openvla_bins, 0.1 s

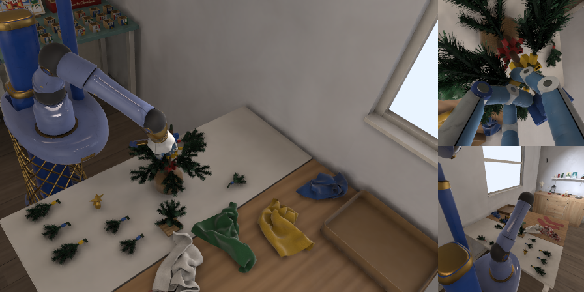R -196 26 1377, 0 40 92, 34 -86 38, 11, tips 0 20 120, 9 3 148, -10 3 148. Base. Camera 1211, 13 -72 -68

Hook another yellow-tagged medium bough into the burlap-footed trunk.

128 129 129 128 128 128 19 128 128 128 128 128 128 128 128 128 128 128 128
